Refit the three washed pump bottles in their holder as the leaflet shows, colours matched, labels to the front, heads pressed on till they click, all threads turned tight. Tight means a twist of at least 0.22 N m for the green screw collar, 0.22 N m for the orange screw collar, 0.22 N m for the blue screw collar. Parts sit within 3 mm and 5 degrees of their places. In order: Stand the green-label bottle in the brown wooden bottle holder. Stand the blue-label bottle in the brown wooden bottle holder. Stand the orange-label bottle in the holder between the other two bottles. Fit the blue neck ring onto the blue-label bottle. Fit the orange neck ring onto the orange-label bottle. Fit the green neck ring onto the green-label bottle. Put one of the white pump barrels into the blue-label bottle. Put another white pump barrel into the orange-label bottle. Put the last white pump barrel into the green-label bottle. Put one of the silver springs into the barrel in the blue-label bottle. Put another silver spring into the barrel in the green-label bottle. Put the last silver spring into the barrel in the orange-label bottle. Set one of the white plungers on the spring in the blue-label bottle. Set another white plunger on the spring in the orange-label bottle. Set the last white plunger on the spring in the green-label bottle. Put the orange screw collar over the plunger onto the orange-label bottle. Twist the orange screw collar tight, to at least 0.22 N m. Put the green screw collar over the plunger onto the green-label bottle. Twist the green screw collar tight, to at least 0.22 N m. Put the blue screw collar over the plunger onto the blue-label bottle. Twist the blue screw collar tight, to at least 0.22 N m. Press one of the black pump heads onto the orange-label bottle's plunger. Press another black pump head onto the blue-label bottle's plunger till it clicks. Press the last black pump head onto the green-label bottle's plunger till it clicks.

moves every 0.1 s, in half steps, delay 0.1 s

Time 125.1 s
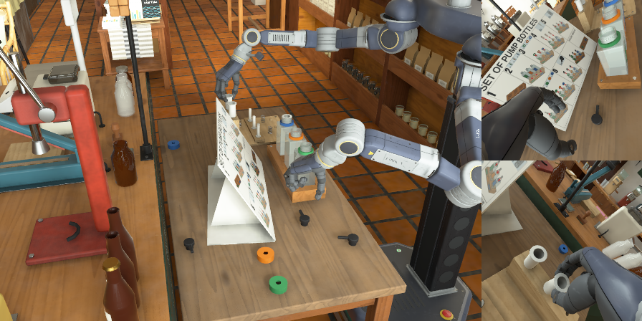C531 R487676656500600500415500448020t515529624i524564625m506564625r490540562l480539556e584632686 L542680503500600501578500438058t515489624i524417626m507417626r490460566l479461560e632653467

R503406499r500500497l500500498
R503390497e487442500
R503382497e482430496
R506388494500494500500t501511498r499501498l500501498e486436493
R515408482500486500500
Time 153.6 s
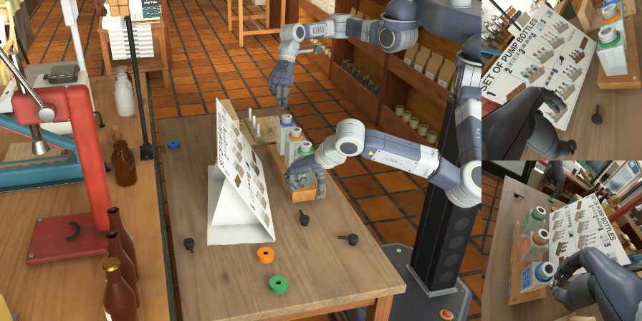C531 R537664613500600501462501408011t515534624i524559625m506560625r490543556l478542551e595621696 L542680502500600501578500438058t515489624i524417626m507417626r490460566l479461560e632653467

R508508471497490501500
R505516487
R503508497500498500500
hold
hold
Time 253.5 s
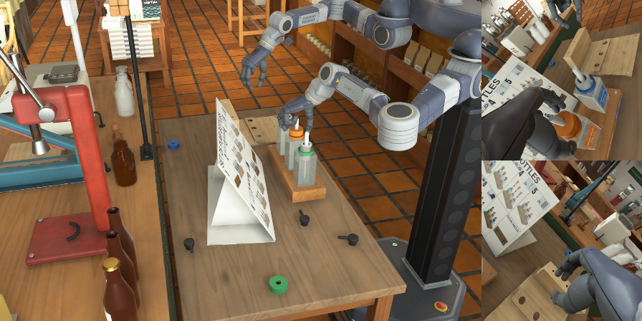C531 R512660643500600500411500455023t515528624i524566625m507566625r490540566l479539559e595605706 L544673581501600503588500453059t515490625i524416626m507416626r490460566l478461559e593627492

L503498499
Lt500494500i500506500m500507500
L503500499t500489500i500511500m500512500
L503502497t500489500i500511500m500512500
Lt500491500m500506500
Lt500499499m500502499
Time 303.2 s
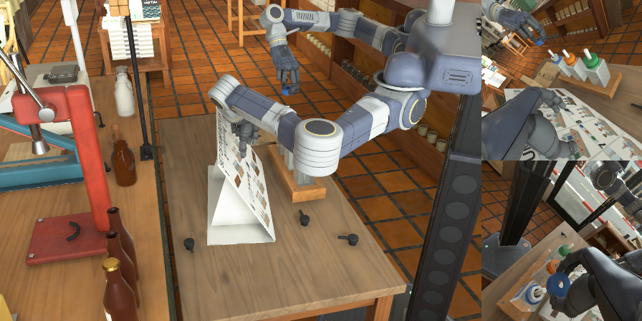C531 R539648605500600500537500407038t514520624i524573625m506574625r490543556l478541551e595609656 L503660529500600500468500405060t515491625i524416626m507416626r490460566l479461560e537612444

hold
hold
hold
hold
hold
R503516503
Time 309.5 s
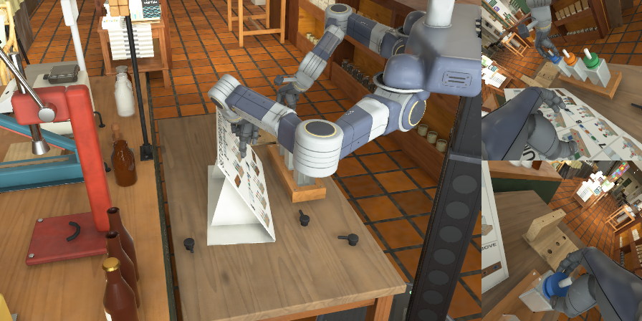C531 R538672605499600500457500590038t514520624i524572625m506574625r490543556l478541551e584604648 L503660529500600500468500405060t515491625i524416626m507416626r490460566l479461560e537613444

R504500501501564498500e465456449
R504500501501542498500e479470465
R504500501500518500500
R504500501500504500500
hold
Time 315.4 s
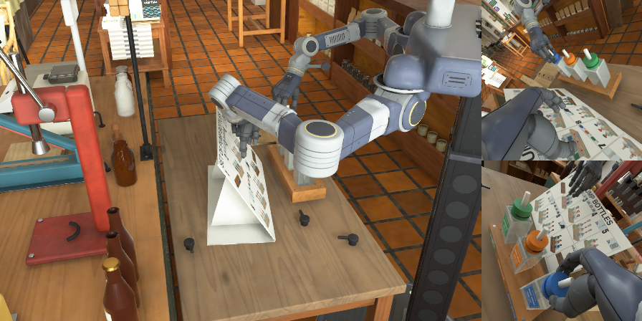C531 R538673606500600500428500431038t515520624i524572625m507573625r490541557l479540552e620612666 L503659529500600500468500405060t515491625i524416626m507416626r490460566l479461560e537613444

R504500499500564500500e496462492
R505500498500562500500e492514499
R503500499500566500500r500501499l500501499e485546505
R502500501500574500500
R500500500500580500500
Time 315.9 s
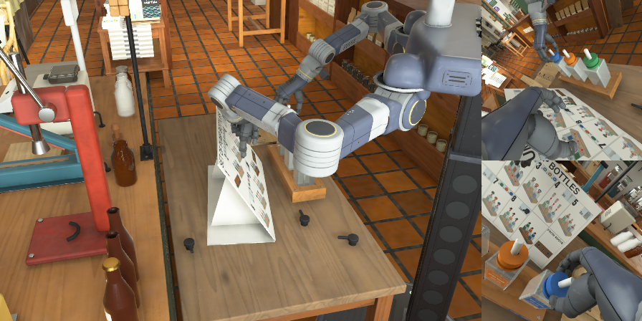C531 R539673605500600500402500479038t515520624i524572625m507573625r490542557l478542551e620606665 L503659529500600500468500405060t515491625i524416626m507416626r490460566l479461560e537613444

R501500498500586500500
R501500498500592500500e401516467
R498500499500592500500
R501500498500592500500e398518446
R503500499501592498500e405500440 Le499500502
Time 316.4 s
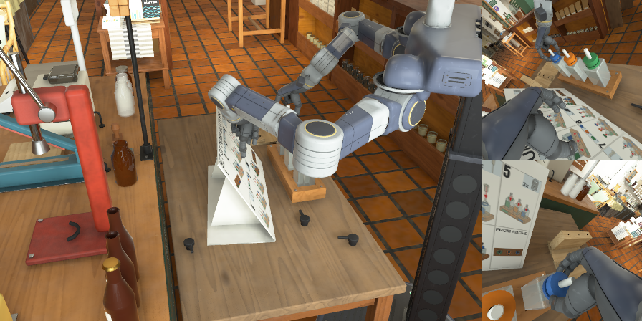C531 R538673605499600499423500564038t515519624i524572625m507573625r490543556l478542551e599613659 L503660529500600500468500405060t515491625i524416626m507416626r490460566l479461560e537613444

R503500499501590498500e414466433
R501500498501586498500e432440440
R501500498501578498500e447438441
R503498499500562500500e466450454
R502498501500542500500e480462467
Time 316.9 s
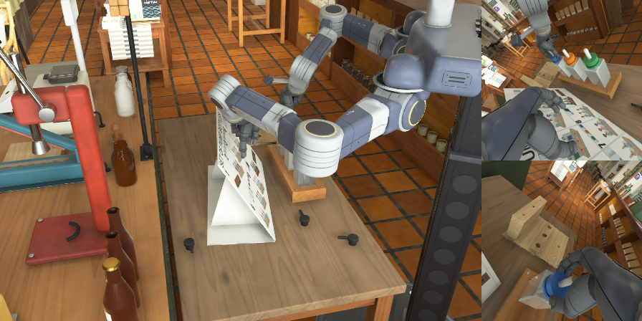C531 R538673605500600501492499600038t515519624i524572625m507573625r490543556l478542551e579603643 L503660529500600500468500405060t515491625i524416626m507416626r490460566l479461560e537613444

R501498503500522500500
hold
hold
hold
hold
Rt501511498i500494499m499493498e501490498
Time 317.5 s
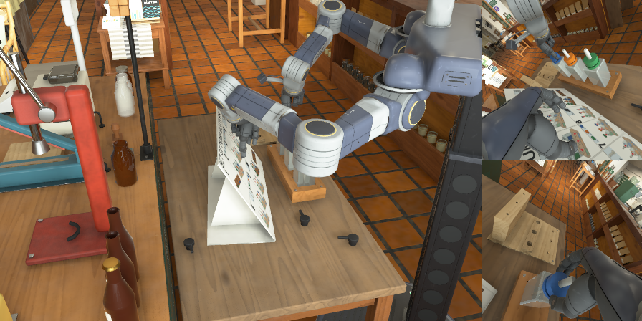C531 R538673605500600501506499600038t515519624i524572625m507573625r490543556l478542551e576599638 L503659529500600500468500405060t515491625i524416626m507416626r490460566l479461560e537612444

R504496499t500503500i500499500m500498500
Rt500499500i500501500m500501500e499490496
R502498501499496502500t500498500i500503500m500503500
R502498501500480500500t500497500i500504500m500504500e508478501
R504498501500460500500t500495500i500506500m500505500r500500501l500500501
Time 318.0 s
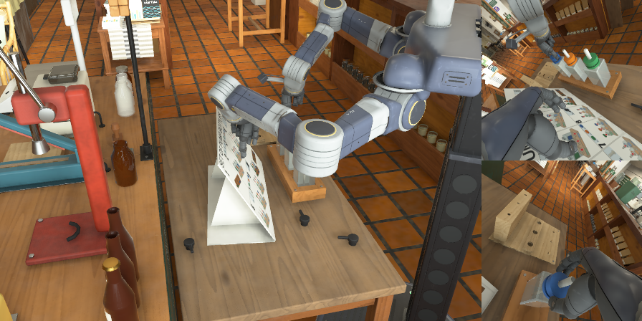C531 R538673605500600500503500600043t515517624i524574625m506576625r490543556l478542551e576596638 L503660529500600500468500405060t515491625i524416626m507416626r490460566l479461560e537612444

R504498501500440500500t500493500i500508500m500508500r500500503l500498504
R504500501500424500500m500506500r500499503l500499503
R503500503500410500500i500504500r500498506l500499504
R506500502498400499500r500499504
R506498502498398499500r500500504l501498504e598520576
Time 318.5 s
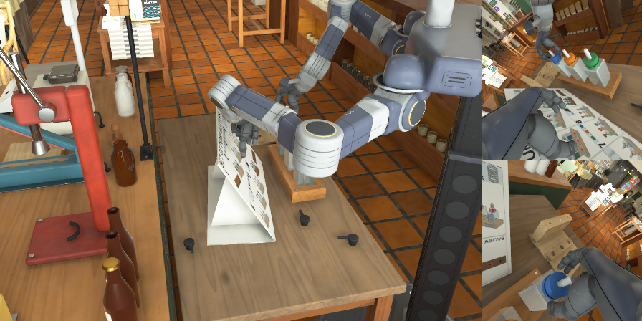C531 R538673605500600501438500579058t515510624i524583625m506583625r490541561l478541555e586591646 L503660529500600500468500405060t515491625i524416626m507416626r490460566l479461560e537613444

R506498502499402502500r500500502e609552580
R503498503499410502500r500500502l501499503e604548561
R501500503499416502500r500500502e591540541
R500500500497422501500r500500502
R501498503498432499500r500499501e552512515
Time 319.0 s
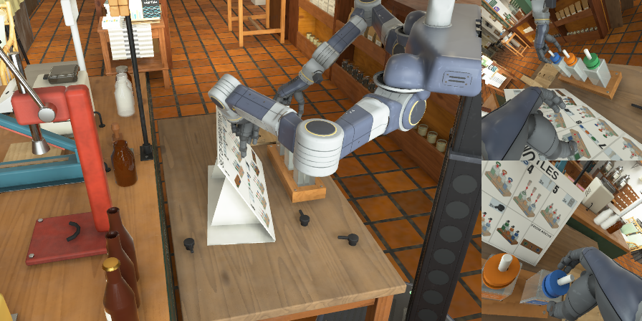C531 R539673605500600500400500502059t515510624i524583625m506584625r490541565l479539559e613599662 L503659529500600500468500405060t515491625i524416626m507416626r490460566l479461560e537613444

R501498503500438500500
R499500502499438502500
R499500502499438502500
R501498503500440500500
R502498501500438500500
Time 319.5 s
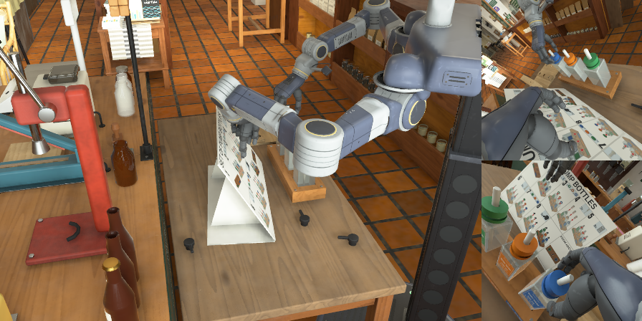C531 R539673606500600500416500445059t515510624i524583625m506584625r490540566l479539559e622603665 L503660529500600500468500405060t515491625i524416626m507416626r490460566l479461560e537612444

R503500499500428500500
R503500499500414500500e454558492
R500500500500404500500
R499498497500398500500e416526474
R501498498502400501500
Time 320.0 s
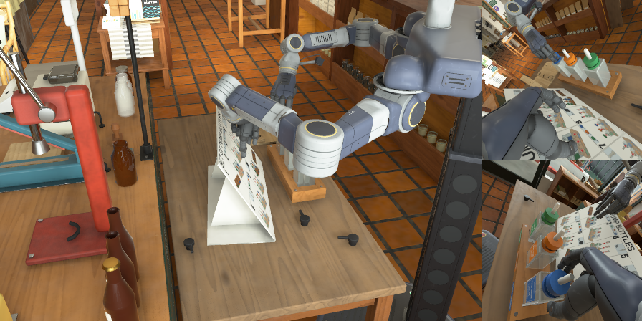C531 R538673606501600499479499402059t515510624i524583625m506584625r490540566l479539559e613619664 L503659529500600500468500405060t515491625i524416626m507416626r490460566l479461560e537613444

R503500499502408501500e417498464
R503500499500424500500
R500498500500442500500
R502500501500462500500
R504500501502482501500
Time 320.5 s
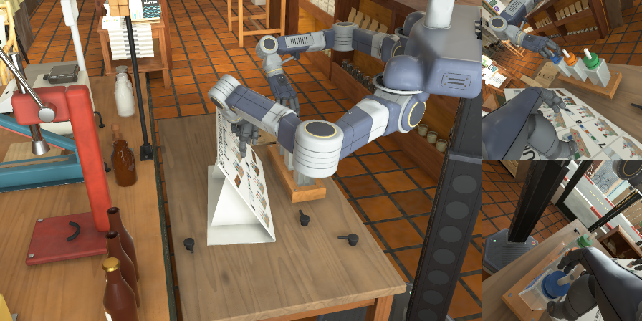C531 R538673606501600499549499413059t515510624i524583625m506584625r490540566l479539559e593620655 L503660529500600500468500405060t515491625i524416626m507416626r490460566l479461560e537613444

hold
hold
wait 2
R501500498t500504500i500496500m500497500
R501502496t500512500i500488500m500488500
Rt500512500i500488500m500488500
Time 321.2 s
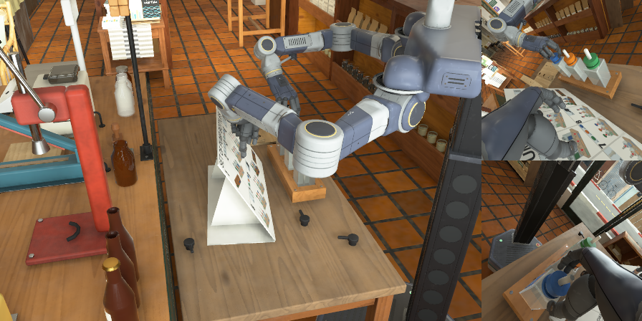C531 R538673606500600500553500415055t515512624i524581625m506582625r490540566l479539559e591620654 L503660529500600500468500405060t515491625i524416626m507416626r490460566l479461560e537613444

Rt500507500i500497500m500493500
Rt501505499i499499500m500499499
Rt501516497i499494499m500495498r500500497l500500498
Rt502525494i498488498m499490496l501500497
R502498501500504500500t502523494i499488497m499489496r500500497e502494501
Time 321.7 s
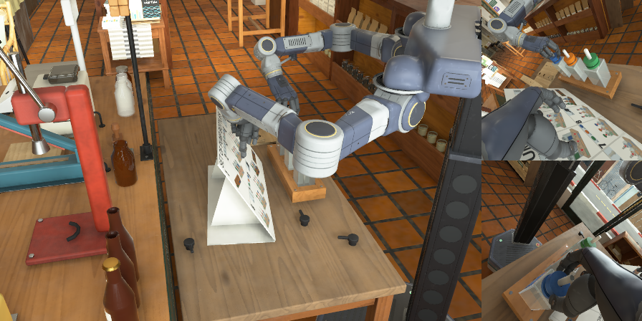C531 R538673605500600500553500415039t515520624i524575625m506575625r490540564l479539558e591621654 L503660529500600500468500405060t515491625i524416626m507416626r490460566l479461560e537613444

R504498501500520500500t502525493i498484496m500485495r500500497l501501497e516494510
R504500499500540500500t502525493i499484497m500485496r500500497
R504500501500562500500r500500497l500500498
R504498501499578502500t502526493i498486497r500500497l500500498e570502536
R504500501499586502500
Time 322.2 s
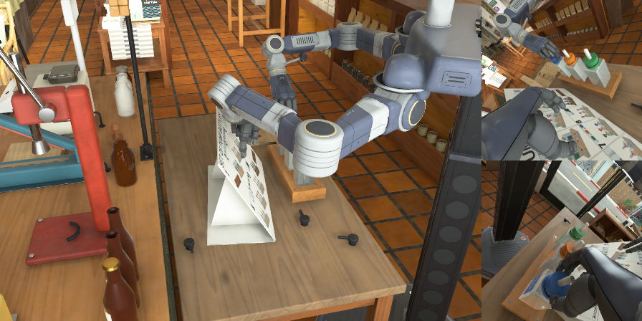C531 R538673605501600500518500402038t514520624i524573625m506573625r490540560l479540554e598621658 L503660529500600500468500405060t515491625i524416626m507416626r490460566l479461560e537612444

R504500501500590500500r500501498l500501498e577492528
R504500501500586500500
R502500501499578502500e558468517
R503498499499568502500t504527493m500487496r499501499l500501499
R503498499500560500500
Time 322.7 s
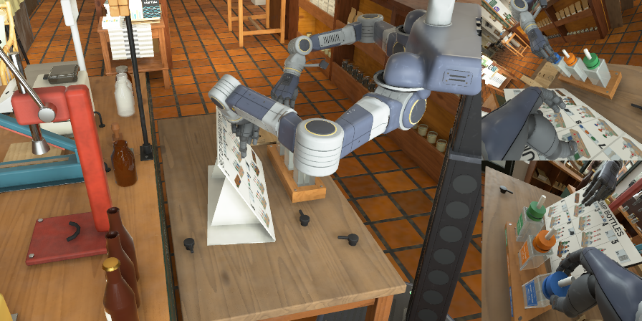C531 R539673606500600500443500418038t514520624i524573625m506573625r490541558l479541552e618616665 L503660529500600500468500405060t515491625i524416626m507416626r490460566l479461560e537612444

R503500499500554500500e515444501
R502500501500552500500r500501499
R503500499500554500500
R503500497498554499500e493476495
R503500497498552499500
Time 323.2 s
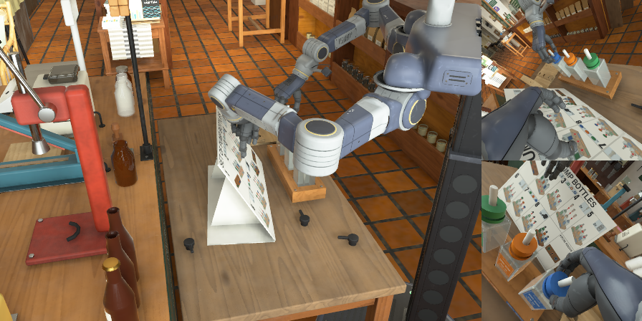C531 R539673605500600500410500457038t514520624i524573625m506573625r490542556l478541551e621601665 L503659529500600500468500405060t515491625i524416626m507416626r490460566l479461560e537612444

R502500501500554500500
R502500501500554500500
R503498499500554500500
R501498498500554500500
R501498498499554502500
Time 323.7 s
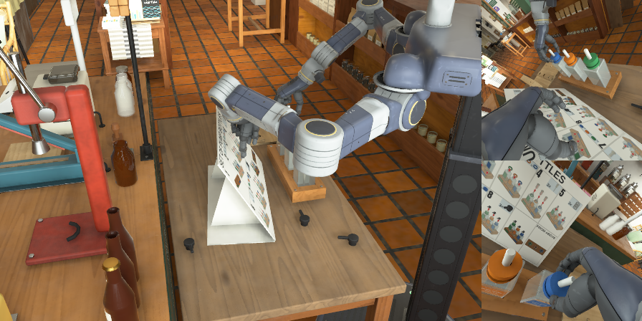C531 R539673605500600500400500506038t514520624i524573625m506573625r490542556l478541551e615603664 L503659529500600500468500405060t515491625i524416626m507416626r490460566l479461560e537612444

R503498499499554502500e444508480
R503498499500554500500
R501498498501554498500
R500500500500554500500
R502500501500554500500t510526493m499485495r500501499e440496466
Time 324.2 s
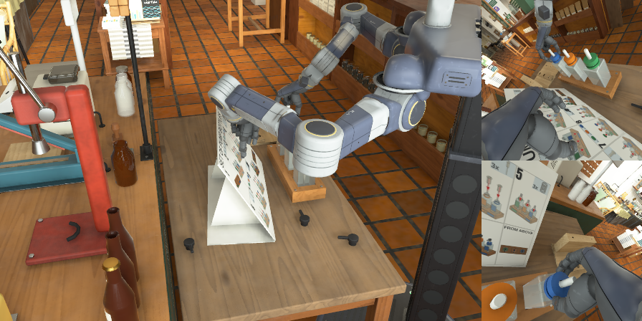C531 R538673605500600500413500550037t510521624i524572625m507574625r490542556l478541551e600606659 L503660529500600500468500405060t515491625i524416626m507416626r490460566l479461560e537613444

R504498501501552498500t514527493i498488497
R506498502503540499500e460498475
R504498501500500500500t518527493m498483495
hold
Rt519527493
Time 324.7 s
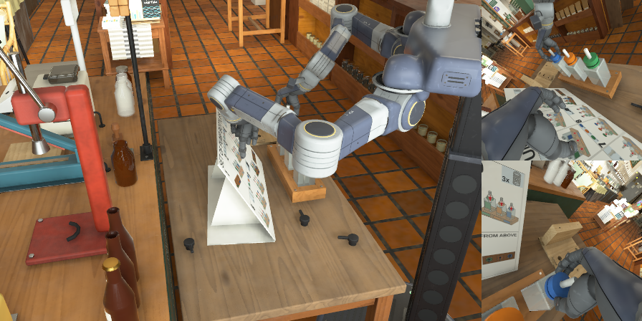C531 R538673604500600500432500573036t506521623i525570625m507575625r490543556l478541551e591606654 L502660529500600500468500405060t515491625i524416626m507416626r490460566l479461560e537612444

hold
hold
Rt518528492m499485495
Rt516525493m500486495 Lt500499500i500501500m500502500
R504500501t508511498i498495499m500494498 L503480499t500496500i500504500m500506500
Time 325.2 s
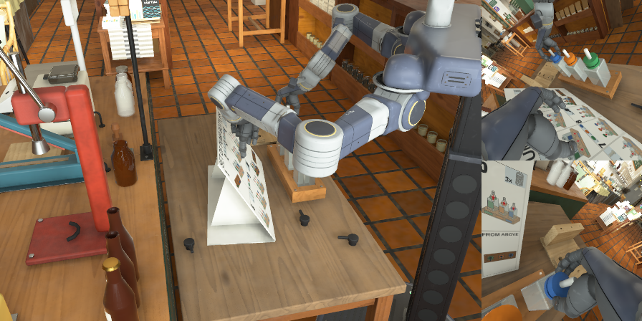C531 R538673605500600500430500571036t509521624i526570625m505574625r490543556l478541551e592606654 L503660529500600500468500405060t515491625i524416626m507416626r490460566l479461560e537612444

Rt499500500i500501500m501500500 L501456498501502503500
R502502501t500498500i500502500m500501500 L490438488502502507500t500496500i500505500m500505500e502470501
Rt500497500i500503500m500502500 L476428472503504510500t500496500i500504500e505470498
R503500499t501497500i500504500m499504500 L457438455504504508500t499500500i500501500e505480498
R503496499t503491500i499510500m500509500r500499502l500499502 L436458436504504508500t500492499i500504499m500505498r500500499l500500499e499492502
